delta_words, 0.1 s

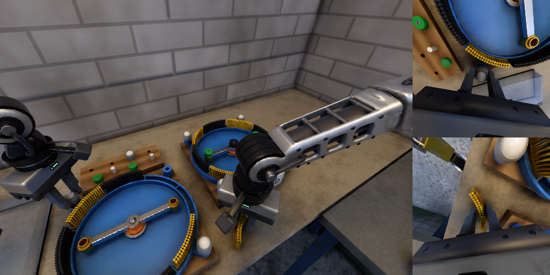R 82 405 195, 0 100 0, -91 0 42, 24. L -312 357 229, 0 100 0, -12 0 -99, 28. Base. Camera 446, 0 63 78, 100 0 0

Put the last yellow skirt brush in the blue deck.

R down 2 tipaway 0 L down 4 tipaway 0 close 28 B500500500
